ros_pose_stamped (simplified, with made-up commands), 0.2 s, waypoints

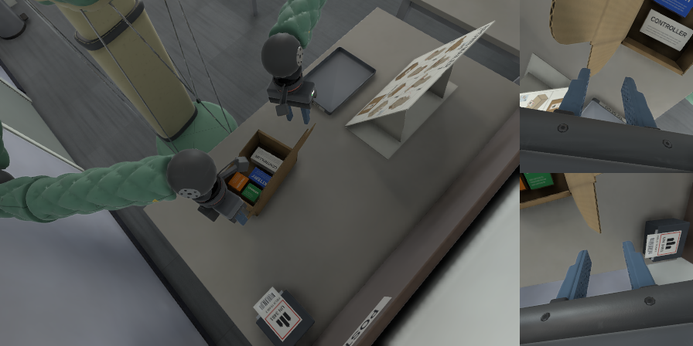R 753 -319 272, 25 1 -97, 97 2 25, 40. L 723 -4 262, 23 2 -97, -95 -21 -23, 39. Base. Camera 941 -374 929, -29 25 -93, 80 59 -9
right_pose: {position: {x: 0.7527, y: -0.3193, z: 0.2723}, orientation: {x: 0.693, y: 0.710, z: 0.094, w: 0.088}}
right_gripper: {position: 0.0396}
left_pose: {position: {x: 0.7228, y: -0.0036, z: 0.2620}, orientation: {x: -0.772, y: 0.625, z: -0.082, w: 0.080}}
left_gripper: {position: 0.0393}
base: {forward: 0.0000, left: 0.0000, turn_left: 0.000}

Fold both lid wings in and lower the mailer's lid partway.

right_pose: {position: {x: 0.7526, y: -0.3190, z: 0.2725}, orientation: {x: 0.693, y: 0.710, z: 0.094, w: 0.088}}
left_pose: {position: {x: 0.7399, y: 0.0173, z: 0.2685}, orientation: {x: -0.728, y: 0.674, z: -0.089, w: 0.087}}
